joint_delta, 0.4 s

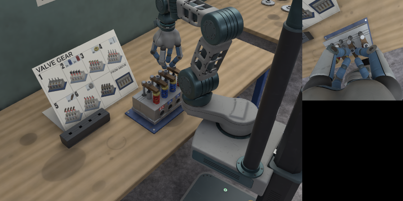R joints -14 38 -25 129 0 75 141, 413 -45 231, 0 0 -100, -97 -26 0, 24, tips 0 -22 157, 22 0 158, 0 22 158, -22 0 158. Torso joints 586. Base. Camera -172 883 996, 43 -61 -67, -82 -58 -1

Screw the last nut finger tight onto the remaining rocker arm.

R500498502464500533502547t500471500i530500500m500530500r470500500 B500500500
